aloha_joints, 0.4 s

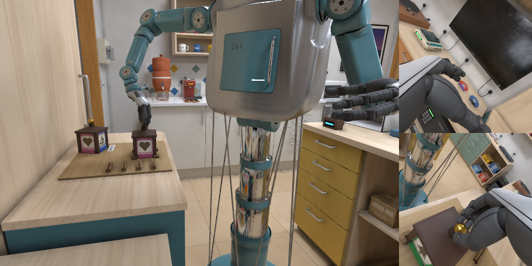R joints -8 98 -49 102 -25 35 55, 207 -435 157, 1 0 -100, 24 97 0, 16, tips 15 31 124, 24 62 125, 6 61 124. L joints -23 14 40 121 94 -68 28, 327 307 326, 29 -95 -15, -94 -31 16, 96, tips 15 12 123, 21 -106 124, 4 -106 125. Torso joints 530. Base. Camera 834 395 375, -75 -62 -25, -64 77 1
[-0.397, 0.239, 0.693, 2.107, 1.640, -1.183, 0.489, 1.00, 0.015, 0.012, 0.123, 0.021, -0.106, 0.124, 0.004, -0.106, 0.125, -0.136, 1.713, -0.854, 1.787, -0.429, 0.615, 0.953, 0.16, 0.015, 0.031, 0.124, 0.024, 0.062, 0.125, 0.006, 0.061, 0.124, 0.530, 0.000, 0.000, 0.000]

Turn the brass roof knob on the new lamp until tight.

[-0.396, 0.240, 0.692, 2.107, 1.639, -1.183, 0.490, 1.00, 0.015, 0.012, 0.123, 0.021, -0.106, 0.124, 0.004, -0.106, 0.125, -0.152, 1.666, -0.762, 1.744, -0.616, 0.748, 0.994, 0.15, 0.015, 0.030, 0.124, 0.024, 0.063, 0.125, 0.006, 0.062, 0.124, 0.530, 0.000, 0.000, 0.000]
